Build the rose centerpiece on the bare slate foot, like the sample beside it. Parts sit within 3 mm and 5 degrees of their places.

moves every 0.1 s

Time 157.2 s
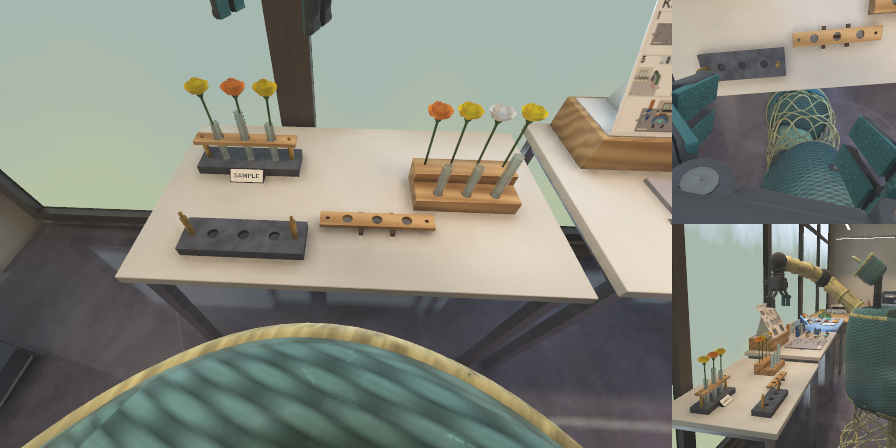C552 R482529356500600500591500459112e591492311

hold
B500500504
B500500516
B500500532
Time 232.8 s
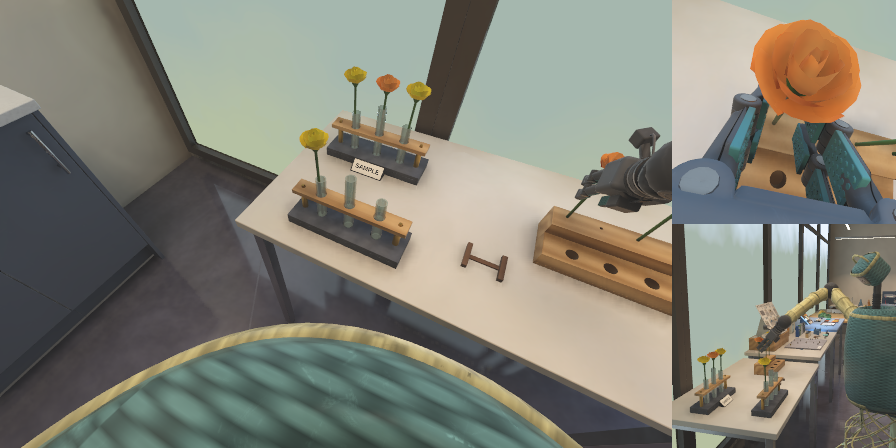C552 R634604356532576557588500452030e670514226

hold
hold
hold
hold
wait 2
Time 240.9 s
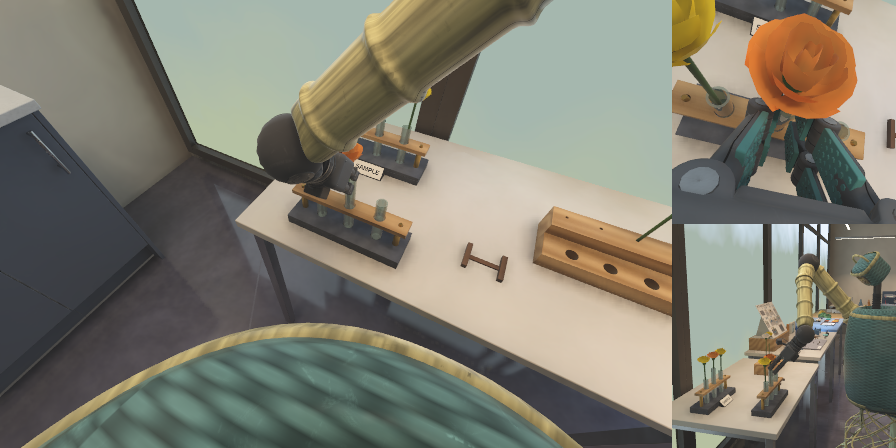C552 R505600361533576557588498452014e569474300

R497500493499500500517
R493501486
R487499476
R484495470
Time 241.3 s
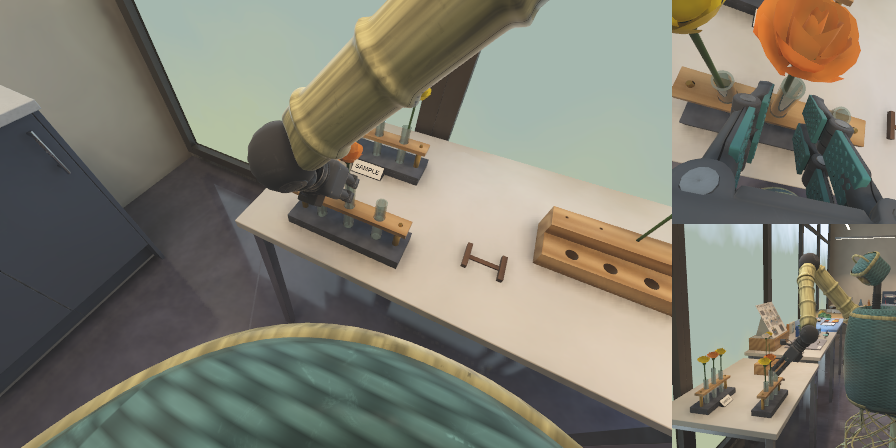C552 R502600355532576556588498452031e566473299

R486481474500500501500
R492467483
R502458491499500501500
R513457496498500501500
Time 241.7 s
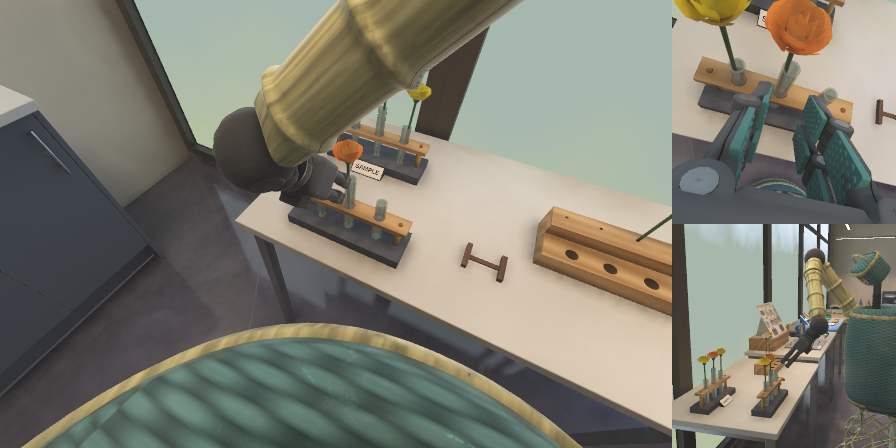C552 R499588347531577556588499453031e569467290

R528468497
R541483495498500501500
R549497493
R552505492499501500500
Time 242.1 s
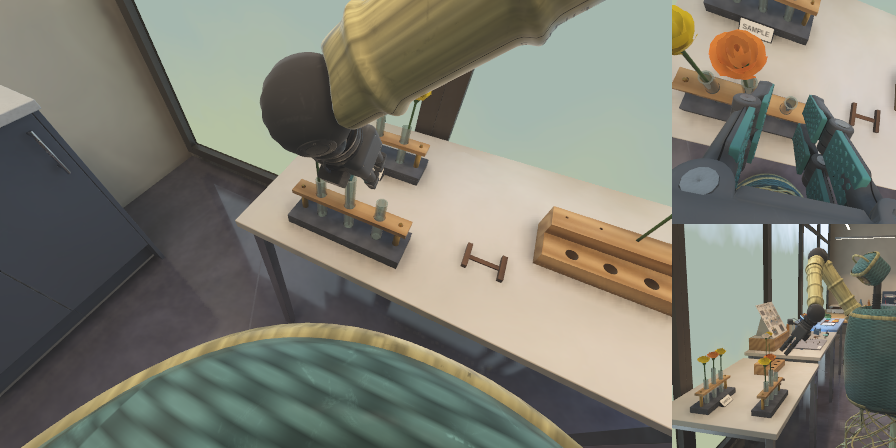C552 R515579344530579554588499453031e590465280

R552509492499501500500
R551510493499500501500
R552510493499500501500
R552509492
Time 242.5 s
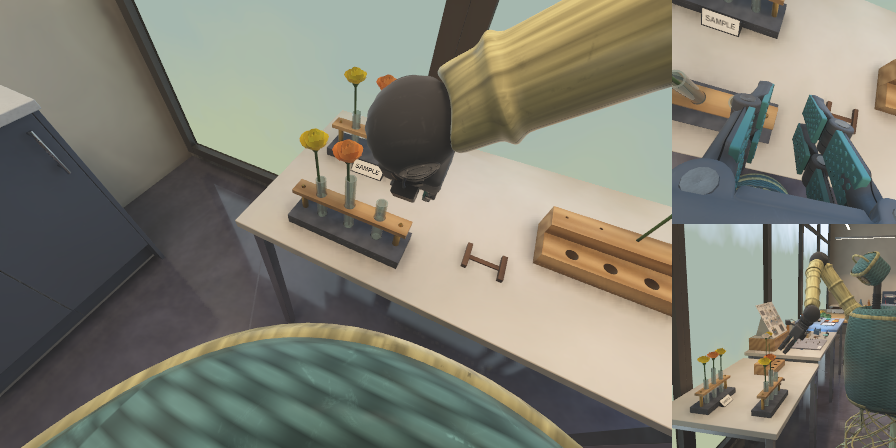C552 R538583341529580553588499453031e611469270

R551509492499501500500
R551509492498501500500e548519471
R552509493498500500500
R552509493499500500500
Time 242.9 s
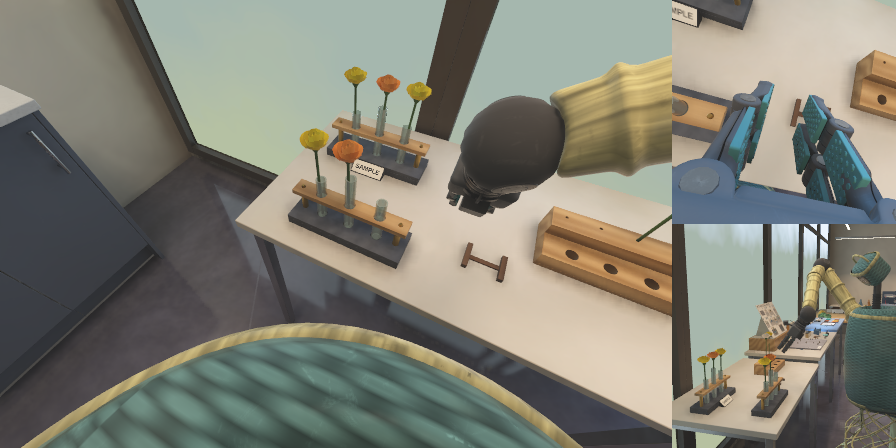C552 R561588338528581551588499453031e632477257

R551509492499500500500
R550509492499501500500
R552509493499501500500e539529459
R552509492499500500500e538533456
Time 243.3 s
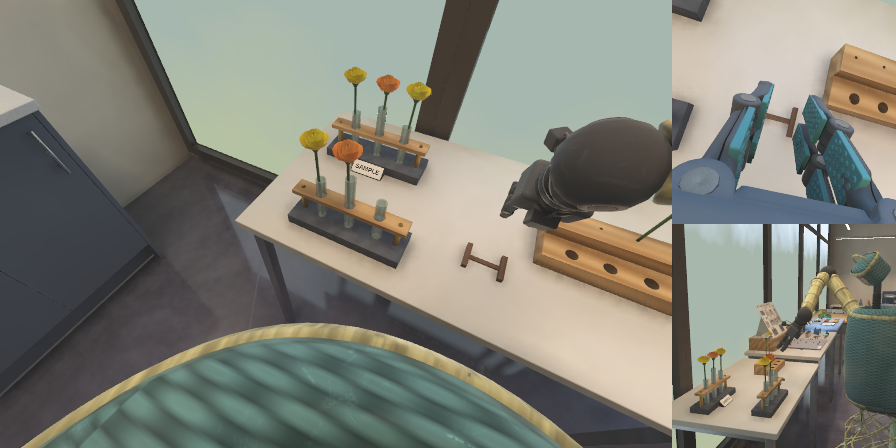C552 R584592334527582550588499453031e651489239

R551508492499500500500e533533455
R551508493499501500500e529534455
R552508493499501500500
R552509493499501500500
